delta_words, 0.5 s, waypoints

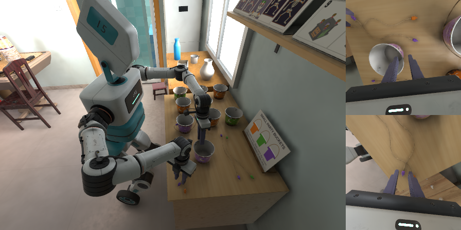R 10 754 360, -3 100 -4, 80 0 -60, 31. L 136 708 567, 2 99 -14, -16 15 98, 32. Base. Camera 799, -2 67 75, 100 4 0

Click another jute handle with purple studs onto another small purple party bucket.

R right 0 L left 32 up 40 away 12 tipaway 6 ccw 38 tipleft 3 B500500500
